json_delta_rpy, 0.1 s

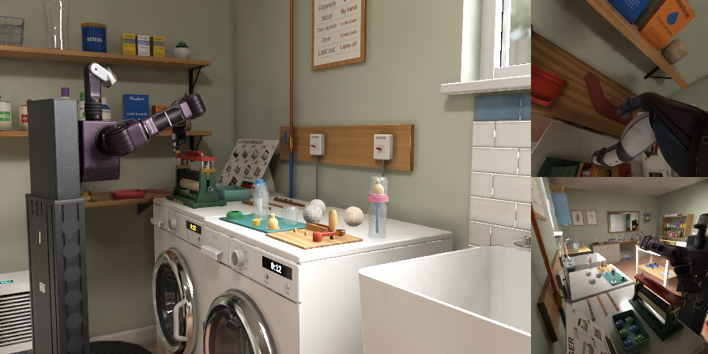R 496 110 1071, 0 0 -100, 57 82 0, 68, tips 21 -3 104, 20 77 106, 5 78 105, -8 33 55, -18 33 50. Base. Camera -816 -1771 1157, 71 70 -9, 70 -71 0

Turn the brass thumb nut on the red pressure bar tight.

{"arm": {"position": {"x": 3.5, "y": -3.2, "z": -0.3}, "grip": 0.75, "thumb": {"thumb_x": -0.6, "thumb_y": 1.2, "thumb_z": -0.2}}, "base": {"forward": 0.1, "left": 0.3, "turn_left": 0.0}}
